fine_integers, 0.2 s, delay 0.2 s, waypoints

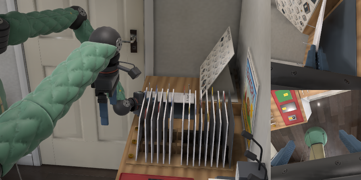R 625 -146 488, 0 0 -100, 0 -100 0, 110. L 663 679 76, 65 73 -19, 0 -26 -97, 4. Base. Camera 869 -1155 1081, -14 88 -46, 99 15 -2
62527,-14563,48795,31390,-9,-34,11000,66270,67900,7609,-17426,5016,-6477,447,0,0,0

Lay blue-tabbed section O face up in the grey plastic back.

62513,-14579,48801,31397,-17,-8,11000,66274,68034,7347,-17835,4853,-6709,0,-1,-69,-2
